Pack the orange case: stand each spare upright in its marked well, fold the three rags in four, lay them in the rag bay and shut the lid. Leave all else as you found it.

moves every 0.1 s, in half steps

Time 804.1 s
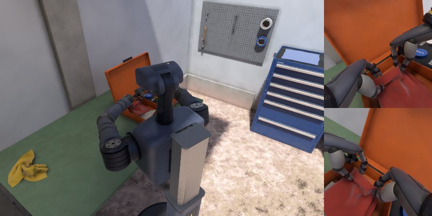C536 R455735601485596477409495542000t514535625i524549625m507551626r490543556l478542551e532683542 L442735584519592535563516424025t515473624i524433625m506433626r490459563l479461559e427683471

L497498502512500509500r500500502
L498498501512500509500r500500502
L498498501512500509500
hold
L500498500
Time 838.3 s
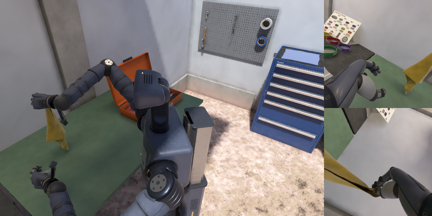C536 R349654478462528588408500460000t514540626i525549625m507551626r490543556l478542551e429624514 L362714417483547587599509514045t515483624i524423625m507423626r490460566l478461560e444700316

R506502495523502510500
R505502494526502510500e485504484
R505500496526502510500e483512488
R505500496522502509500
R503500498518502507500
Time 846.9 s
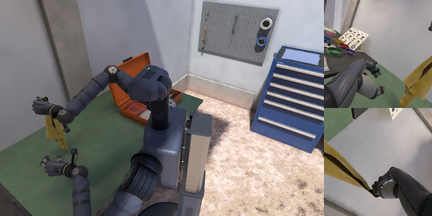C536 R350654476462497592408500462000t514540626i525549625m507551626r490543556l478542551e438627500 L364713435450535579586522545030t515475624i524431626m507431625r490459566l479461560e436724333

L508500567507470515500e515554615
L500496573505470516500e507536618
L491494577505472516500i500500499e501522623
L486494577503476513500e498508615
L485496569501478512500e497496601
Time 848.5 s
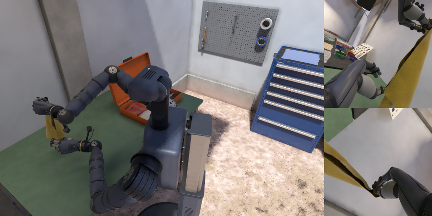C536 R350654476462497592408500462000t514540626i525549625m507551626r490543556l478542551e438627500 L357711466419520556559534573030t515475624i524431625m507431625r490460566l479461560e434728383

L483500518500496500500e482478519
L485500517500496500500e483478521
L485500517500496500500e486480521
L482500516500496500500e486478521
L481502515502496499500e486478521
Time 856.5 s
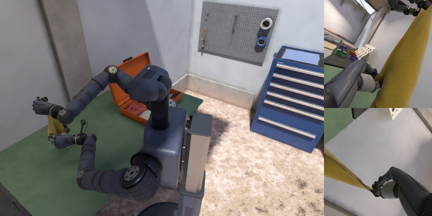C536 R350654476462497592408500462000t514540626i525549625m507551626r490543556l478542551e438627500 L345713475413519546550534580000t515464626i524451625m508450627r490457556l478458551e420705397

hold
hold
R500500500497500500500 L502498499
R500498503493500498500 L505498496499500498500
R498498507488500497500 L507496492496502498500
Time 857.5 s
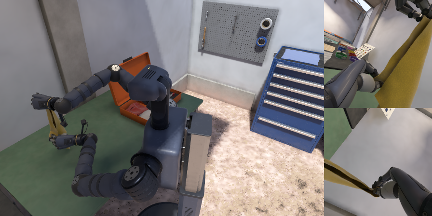C536 R348654479462524589408497462000t514540626i525549625m507551627r490543556l478542551e439628506 L349711471417527549556535575000t515464626i524451625m508450627r490457556l478458551e417706390

R491498515468500492500 L516492485494506495500e484492469
R489498516468498492500 L515492483492506493500
R491498517470498490500 L513492485494506492500
R493498520470500490500 L513490485494506492500
R495498519468500492500 L513488485492508493500
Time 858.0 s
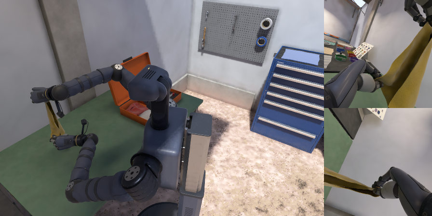C536 R346655484465551578407494463000t514540626i525549625m507551627r490543556l478542551e441630511 L353709467422535552562536570000t515464626i524451625m508450627r490457556l478458551e414705382

R496500521470498493500 L511486481491508492500
R497502520470498493500e514504525 L511486481493508490500
R499504521468500492500e511506521 L509484483491508489500
R497502522468500492500 L509484483490510490500
R497506522470498490500 L511484481490510490500
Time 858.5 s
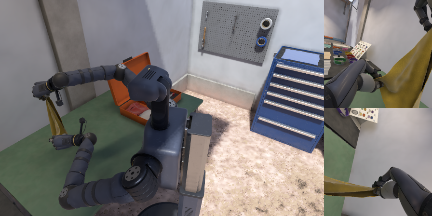C536 R345656489469574560407490464000t514540626i525549625m507551627r490543556l478542551e444633518 L356705462430546554571535561000t515464626i524451625m508450627r490457556l478458551e411702373

R498506524470500490500 L511484481490510490500
R498506524468500492500 L508482481489510489500
R498508524468500492500 L508478481487512487500
R501510524470498493500 L509476483486514485500e486470468
R503514523470498490500 L508472481485514484500
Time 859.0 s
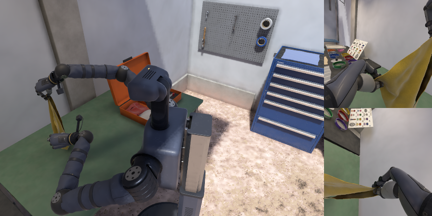C536 R345659494475590536407488466000t514540626i525549625m507551627r490543556l478542551e446638524 L359700457442560555581533549000t515464626i524451625m508450627r490457556l478458551e408698365

R503516523470500490500 L508470481485514484500
R502518526468500492500 L509470483484516482500
R504518525468500492500 L509468483484516482500m498508495
R504520525471500492500 L508464484483516481500
R505522524471500492500 L508464484483518481500
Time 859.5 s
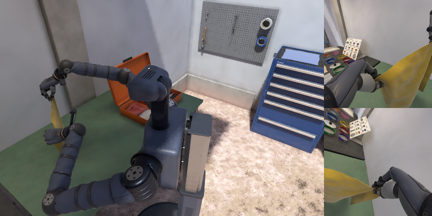C536 R346665499483598509406487470000t514540626i525549625m507551627r490543556l478542551e448645528 L362693453462576552592524532000t515464626i524452625m507451627r490457556l478458551e405689359

R507526520474500492500 L507460487483518481500e487450487
R511528517477498493500 L505456491483518481500
R509528515478498494500 L504456492483518481500e489442499
R509528515481500495500e512518516 L505460494484516482500e492446499
R510526510484500495500 L504462495486514485500
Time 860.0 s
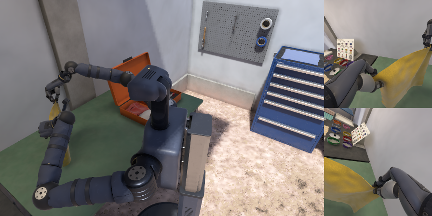C536 R349672503489599489405486472000t514540626i525549625m507551627r490543556l478542551e450651533 L364682450483588544598512514000t515464626i524452625m507451626r490457556l478458551e402675357

R509520508486500495500 L504468495487512487500
R506518505488500497500 L504476495489510489500
R505516506490500497500 L502480496493508490500
R504510505493500498500 L502486499495506494500
R502506503 L502490499496504495500
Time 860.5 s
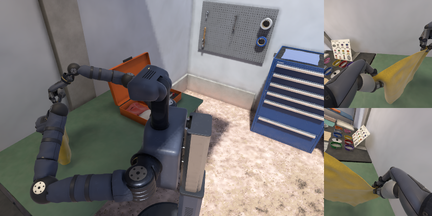C536 R350676504492598480405486473000t514540626i525549625m507551627r490543556l478542551e452655535 L366677449494593538600504506000t515464626i524452625m507451626r490457556l478458551e402669359

hold
hold
L500498500
hold
hold
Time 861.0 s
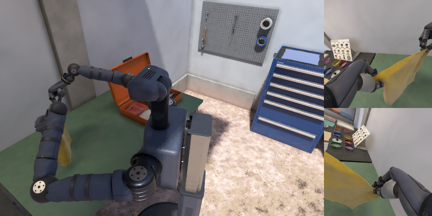C536 R350676504492598480405486473000t514540626i525549625m507551627r490543556l478542551e452655535 L365676449495593537600503505000t515464626i524452625m507451626r490457556l478458551e401668360

hold
hold
hold
hold
hold
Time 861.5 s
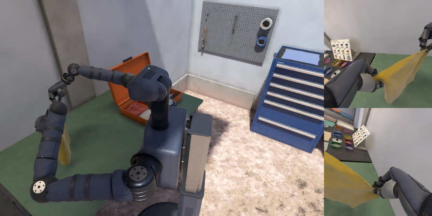C536 R350676504492598480405486473000t514540626i525549625m507551627r490543556l478542551e452655535 L365676449495593537600503505000t515464626i524452625m507451626r490457556l478458551e401668360

hold
hold
hold
hold
hold
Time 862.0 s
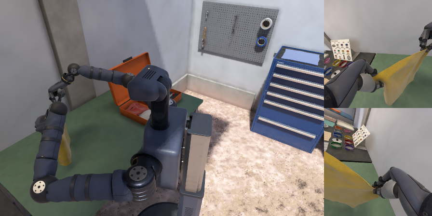C536 R350676504492598480405486473000t514540626i525549625m507551627r490543556l478542551e452655535 L365676449495593537600503505000t515464626i524452625m507451626r490457556l478458551e401668360

R500504500 L502506499498498501500
R501508502 L502514499498496501500
R501510502 L502520499497494500500
R500510503 L502522499497492500500
R500512503 L502522499499492498500
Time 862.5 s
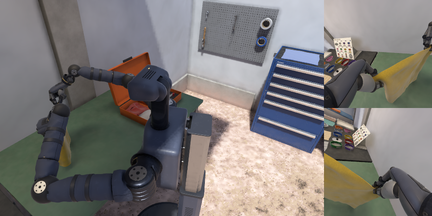C536 R350679505492598480405487473000t514540626i525549625m507551627r490543556l478542551e452656536 L366681449493593535599504510000t515464626i524452625m507451626r490457556l478458551e402670360

R500512503 L500522497500492500500
R500512500 L500520497498492501500
R500512500 L500520497497492500500
R501510502 L502518499497494500500
R500506503498500501500 L500514500
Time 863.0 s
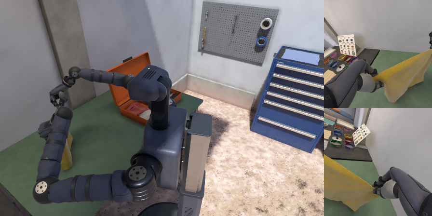C536 R350682505492598480405486473000t514540626i525549625m507551627r490543556l478542551e453658536 L366686448491594533599504517000t515464626i524452625m507451626r490457556l478458551e402672361

L500506500500498500500
hold
hold
hold
hold
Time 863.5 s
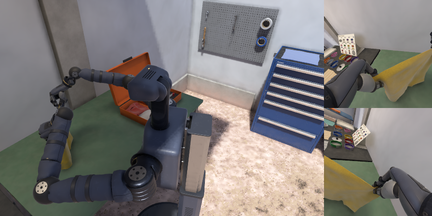C536 R350682505491597479405486473000t514540626i525549625m507551627r490543556l478542551e453658536 L366687448491594533598504517000t515464626i524452625m507451626r490457556l478458551e402673361

R501500502
L502500499
hold
hold
hold
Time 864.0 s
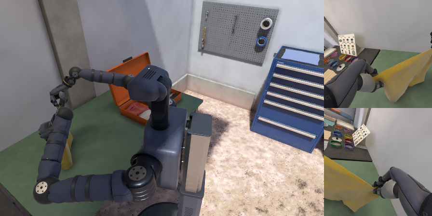C536 R350682505491597479405486473000t514540626i525549625m507551627r490543556l478542551e453658536 L366687448491594533598504517000t515464626i524451625m507451626r490457556l478458551e402673361

hold
hold
R510504503 L508500501
R521508504 L518502504503502500500
R533514507 L532506508
R541518511 L540510510503502500500e500504497
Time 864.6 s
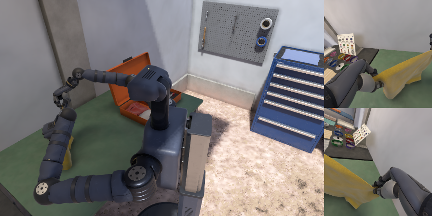C536 R354684506491597479405486473000t514540626i525549625m507551627r490543556l478542551e457660540 L369687449491593535599504517000t515464626i524451625m507451626r490457556l478458551e402674361

R545522513 L547516512503504500500
R547524512 L547520512503504500500
R546526510500500497500e546506527 L544524511502504499500
R544528511 L543526513
R545528513 L544526511500504500500
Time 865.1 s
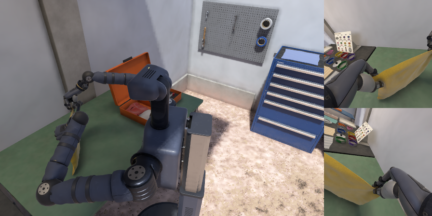C536 R367691510492598480405487473000t514540626i525549625m507551627r490543556l478542551e468662547 L382694453492593537599503514000t515464626i524451625m507451626r490457556l478458551e402677362

R545530513 L544530511500504500500
R544528511 L541528511
R544530511 L541530511500502500500
R544530511 L541530511500504500500
R543530513 L543530510
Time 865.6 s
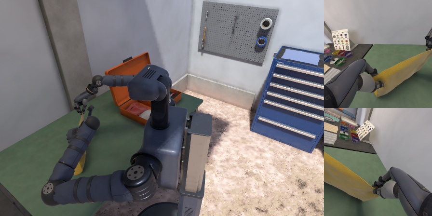C536 R379699513492598480405487473000t514540626i525549625m507551627r490543556l478542551e481666553 L394701456493593537599504511000t515464626i524451625m507451626r490457556l478458551e403683366

R543530513 L543530510499502498500e501514512
R544532511 L541532511499504498500e500500513
R543532510 L540530512e496490508
R541530511 L540530510500502500500e496482511
R541532511 L540532510500502500500e496484511
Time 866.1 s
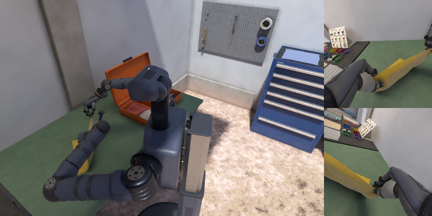C536 R391708516492598480405487473000t514540626i525549625m507551627r490543556l478542551e493668556 L405710458494593537600503509000t515464626i524451625m507451626r490457556l478458551e403682369

R543534513 L540532510500504497500e501498514
R544534511500498497500 L540530510500504497500
R543532510 L540532510
R540532510 L539532511500504500500
R541532511 L541532511500504497500
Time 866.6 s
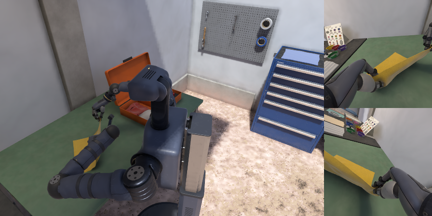C536 R402717519493598480405488473000t514540626i525549625m507551627r490543556l478542551e504668557 L415719461496593537600502505000t515464626i524451625m507451626r490457556l478458551e405685374

R543532513500500497500 L541532511500504497500
R544530511 L541530511500504497500
R544530511500500497500 L541530511e508516524
R543528510502500496500 L541528511500502497500
R536524510 L537524509500502497500
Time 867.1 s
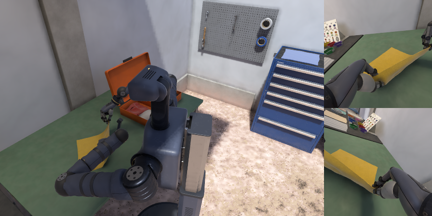C536 R414725522496598481404490473000t514540626i525549625m507551627r490543556l478542551e514667557 L427727465499593538600500503000t515464626i524451625m507451626r490457556l478458551e407691380

R532520508500498497500 L530520507500502497500
R522514506 L521516504499502498500
R515510503 L515510503499502498500
hold
hold
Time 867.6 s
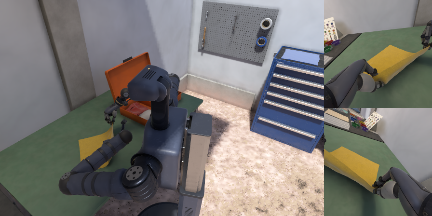C536 R418728524497598481404491472000t514540626i525549625m507551627r490543556l478542551e519666556 L431730466501593537600499501000t515464626i524451625m507451626r490457556l478458551e409694384

hold
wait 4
R491496495500500497500 L496498498
R481492492502498496500 L492496496500498497500
R470488488502496493500 L487492493499494496500
R463484485504496492500 L483490491499494496500
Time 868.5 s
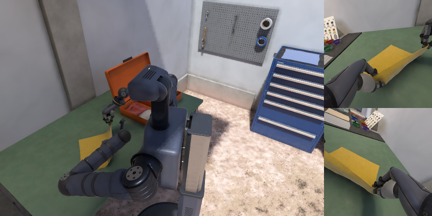C536 R415726522500598482405494470000t514540626i525549625m507551627r490543556l478542551e514667557 L429729465502593537600497503000t515464626i524451625m507451626r490457556l478458551e409694382

R459482483504494492500 L480490490498494497500
R458486482503494490500e440504501 L480490490499496496500
R458490482503494490500 L476494488500496493500
R457494483504496489500 L471498489498496491500
R455498481504496489500 L470500488497498490500
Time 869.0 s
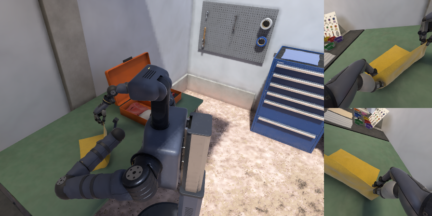C536 R404723518510598485406504466000t514540626i525549625m507551627r490543556l478542551e498669556 L423727462505593536599491508000t515464626i524451625m507451626r490457556l478458551e408693378

R455498481504494489500 L469502489499498488500e492492470
R458500482504494489500 L469502489499498488500
R458502482504496489500 L470504488499498488500
R458510482506496488500 L469508486499498488500
R458514482507496490500 L467512487499500488500
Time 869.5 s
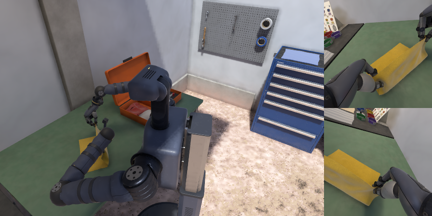C536 R393724513521597489409515462000t514540626i525549625m507551627r490543556l478542551e480671552 L416728459515593534598481510000t515464626i524451625m507451626r490457556l478458551e406692370

R459518483505496491500 L465514487500500487500
R461518485504496489500 L467516487500498487500
R462520484504496489500e440498471 L467518487499498488500
R462522484504496489500 L467520487499500488500
R465526487506498488500 L470522488500500487500
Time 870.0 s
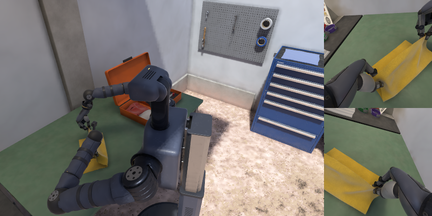C536 R382729509531595494412526459000t514540626i525549625m507552627r490543556l478542551e464672545 L407733456525591534595470511000t515464626i524451625m507451626r490457556l478458551e407694363

R467530487506498488500 L471524489500498487500
R469534486505498491500 L474526490499498488500
R470534488505498491500 L475528491499500488500e503502488
R473536491505498491500 L475528491499500488500
R474536490504498492500 L477528490500500490500
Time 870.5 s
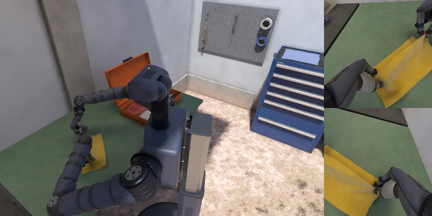C536 R374738506541591499416537459000t514540626i525549625m507552627r490543556l478542551e451675534 L400740453535588533591459512000t515464626i524451625m507451626r490457556l478458551e408695359

R480536490502498493500 L480528490500500493500
R481530492504498495500 L482524493498498494500
R485522494 L489518496499498496500
R491514495502500499500 L493512498500500497500
R496508498
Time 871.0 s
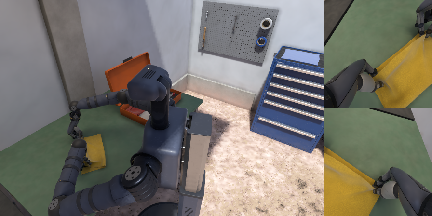C536 R370745504545589501419542459000t514540626i525549625m507552627r490543556l478542551e444678526 L396745451540586533588454512000t515464626i524451625m507451626r490457556l478458551e409698358

L499500498
hold
R500498500
Rm499493496
R500498500t501507497i499499499m499499497r500499502l500499501 L500498500t501490496i500497500m499500498r500501502l500501501
R500498500t501493499i500512502m499511499r500499504l501499503 Lt500503498i501487501m500487499r500502506l500501503
